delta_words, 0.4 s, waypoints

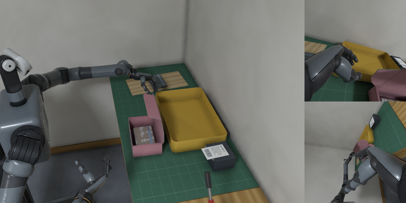R -231 855 785, -35 -32 88, 82 35 45, 96, tips 17 -13 122, 29 106 123, 6 107 125, -18 107 121. L -5 988 1450, 40 61 -68, -86 -1 -51, 35, tips 17 -21 123, 26 -73 125, 6 -72 124, -15 -73 121. Base. Camera 1912, 0 59 80, 100 0 0

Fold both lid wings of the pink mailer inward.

R right 49 up 42 away 7 tipaway 15 cw 1 tipleft 18t500500500i500500500m500500500r500500500 L right 1 near 1 close 1t500501500i500500500m500500500r500499500 B500500499
